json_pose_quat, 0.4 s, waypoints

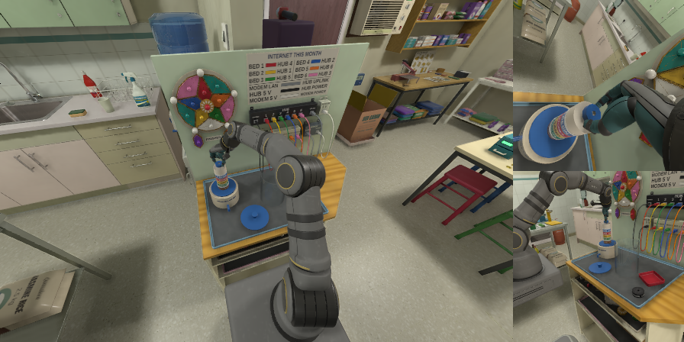R 616 115 261, 3 1 -100, 71 71 3, 16, tips 14 19 104, 12 59 106, 5 36 55. Base. Head -18 44. Camera 18 134 765, 68 -22 -69, -31 -95 0
{"arm": {"position": [0.616, 0.115, 0.261], "rotation": [0.010, 0.382, 0.924, 0.011], "gripper": 0.016, "thumb": [0.014, 0.019, 0.104], "index": [0.012, 0.059, 0.106], "middle": [0.005, 0.036, 0.055]}, "base": [0.000, 0.000, 0.000], "head": [-0.315, 0.768]}

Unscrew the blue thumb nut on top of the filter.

{"arm": {"position": [0.617, 0.114, 0.262], "rotation": [0.005, 0.514, 0.858, 0.014], "gripper": 0.021, "thumb": [0.013, 0.016, 0.104], "index": [0.012, 0.062, 0.106], "middle": [0.005, 0.036, 0.057]}, "head": [-0.313, 0.768]}
